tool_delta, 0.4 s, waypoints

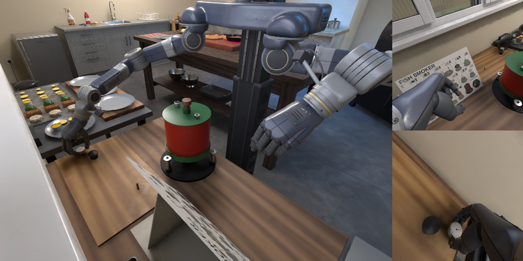R -492 548 668, 0 100 0, -61 0 -79, 35, tips 15 20 125, 24 71 126, 6 71 126, -10 40 66, -21 39 60. L 155 300 383, -19 93 32, 86 0 51, 10, tips 15 -29 125, 16 -65 126, 6 -43 74, -10 -40 66, -22 -39 60. Base. Camera 582, 0 56 83, 100 0 0

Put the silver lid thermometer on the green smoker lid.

R500500500500500500483t501514497i499494498m500494498r500500497l501500497 L500500500500500500501t500500500i500500500m500500500r500500500l501500499 B500500500
